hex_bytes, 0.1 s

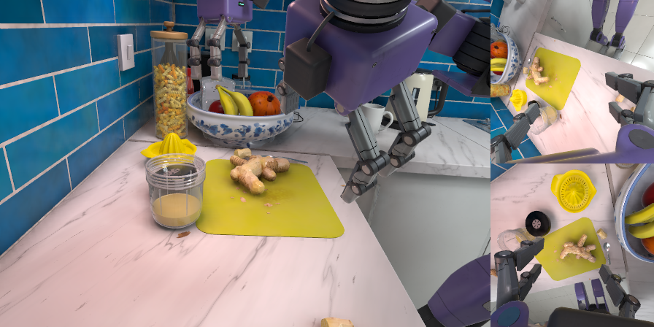R -35 107 726, 6 99 -9, 59 4 80, 112. L 103 122 363, 9 84 53, 60 38 -71, 123. Camera 338, 3 39 92, 100 -7 0

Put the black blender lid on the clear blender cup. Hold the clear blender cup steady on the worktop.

80D7558418157D29242027727908818EC8816CC0A0
